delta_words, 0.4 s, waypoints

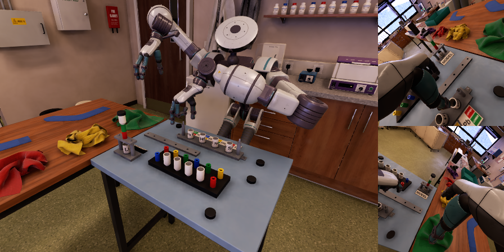R -188 223 1037, 0 100 0, -59 0 -81, 119, tips 21 -14 152, 30 130 154, 6 130 155. L -23 397 880, 0 100 0, 84 0 54, 60, tips 21 -5 153, 21 -116 155, 8 -55 93. Camera 1374, 0 45 90, 100 -1 0

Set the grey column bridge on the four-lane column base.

R right 0 tipaway 0 L left 46 down 13 near 22 ccw 16 close 23t503484483i501517491m500500500
